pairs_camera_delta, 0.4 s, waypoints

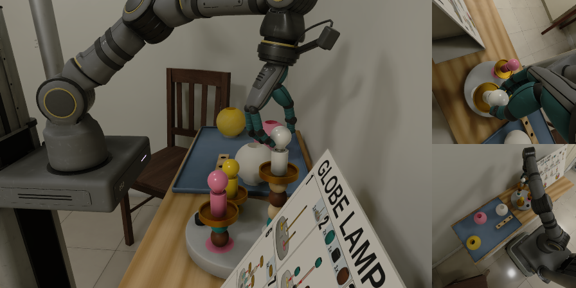R 106 -17 527, 45 78 43, -86 51 -3, 25, tips 12 20 105, 18 59 106, 3 58 105. Base. Camera 410, -3 -93 -38

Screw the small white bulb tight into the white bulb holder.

position x=-1 y=-1 z=+0 rotation rx=-0.2 ry=-5.6 rz=-2.2 grip=+4 thumb thumb_x=+0 thumb_y=-2 thumb_z=+0 index index_x=+0 index_y=+3 index_z=+0 middle middle_x=+0 middle_y=+3 middle_z=+0 | base forward=+0 left=+0 turn_left=+0.0
